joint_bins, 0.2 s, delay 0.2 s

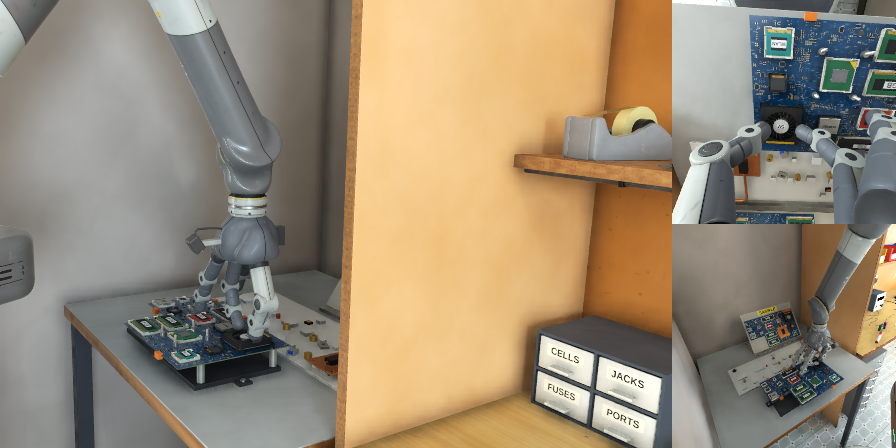R joints 29 29 -2 124 -6 32 -101, 436 -225 80, 0 0 -100, 50 87 0, 33, tips 0 -30 176, 30 110 168, 0 26 178, -30 111 167. Torso joints 779. Base. Camera -464 -777 437, 90 40 -18, 41 -91 4

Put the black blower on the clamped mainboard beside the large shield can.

128 130 128 128 128 126 129 30 128 128 128 128 128 128 128 128 128 128 128 128 128 128 128 128
